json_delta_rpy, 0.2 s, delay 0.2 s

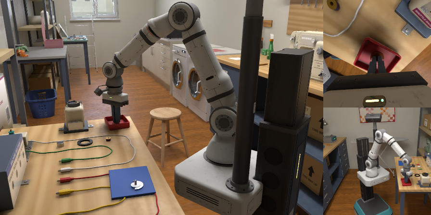R 514 147 26, -1 0 -100, 100 10 -1, 4. Base. Camera -424 946 474, 62 -73 -31, -76 -64 -1

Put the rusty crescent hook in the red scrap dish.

{"arm": {"position": {"x": 0.2, "y": 0.1, "z": 1.8}, "grip": 0.18}}
